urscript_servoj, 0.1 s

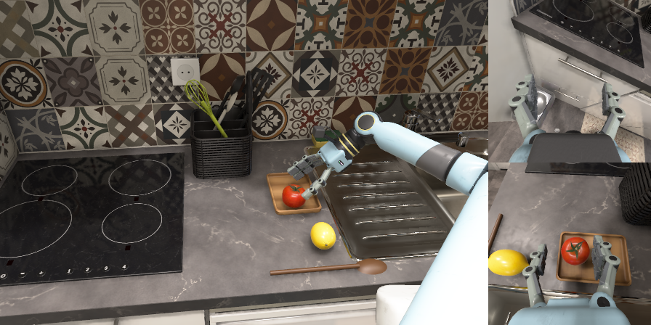R joints 10 55 79 97 -70 112, 504 -468 77, 47 57 -67, 78 -63 2, 77. L joints 14 22 97 52 -60 -19, 593 257 73, 70 -47 -54, -42 -88 21, 104. Torso joints 529. Camera 88 289 718, 52 -65 -56, -78 -63 1
servoj([0.1768, 0.9628, 1.3735, 1.6909, -1.2195, 1.9597]) # right
rq_move(66) # right
servoj([0.2403, 0.3781, 1.6984, 0.9124, -1.0550, -0.3335]) # left
rq_move(0) # left
set_torso([0.529])

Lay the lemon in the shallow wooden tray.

servoj([0.1819, 0.9790, 1.3679, 1.7654, -1.3672, 1.7702]) # right
servoj([0.2405, 0.3779, 1.6985, 0.9113, -1.0555, -0.3329]) # left
